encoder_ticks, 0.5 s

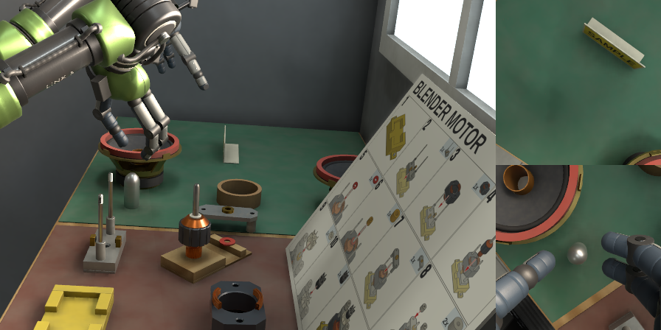R joints -38 22 92 47 -106 78, 459 196 106, 18 30 -94, 86 -51 0, 36, tips 0 -27 145, 12 26 147, -12 26 147. L joints 42 11 116 46 -104 91, 503 480 151, 37 22 -90, 52 -85 0, 126, tips 0 78 144, 12 -76 145, -12 -77 145. Torso joints 600. Base. Camera 602 -754 437, 3 94 -35, 100 0 7
1615,2303,3097,2579,837,2936,36,0,-27,145,12,26,147,-12,26,147,2523,2169,3369,2568,864,3084,126,0,78,144,12,-76,145,-12,-77,145,600,0,0,2048

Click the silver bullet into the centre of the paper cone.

1612,2300,3096,2579,839,2927,36,0,-27,145,12,26,146,-12,26,146,2523,2169,3369,2568,864,3085,126,0,77,144,12,-76,145,-12,-76,146,600,0,0,2048
